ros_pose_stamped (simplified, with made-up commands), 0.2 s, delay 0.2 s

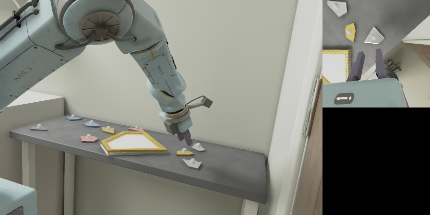R 439 -407 92, 44 -27 -85, -58 -82 -4, 28. Camera -265 -555 329, 93 31 -20, 34 -94 9
pose: {position: {x: 0.4392, y: -0.4065, z: 0.0915}, orientation: {x: 0.916, y: -0.297, z: 0.263, w: 0.064}}
gripper: {position: 0.0278}

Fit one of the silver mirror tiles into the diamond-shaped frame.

pose: {position: {x: 0.4708, y: -0.4270, z: 0.0609}, orientation: {x: 0.918, y: -0.209, z: 0.331, w: 0.069}}
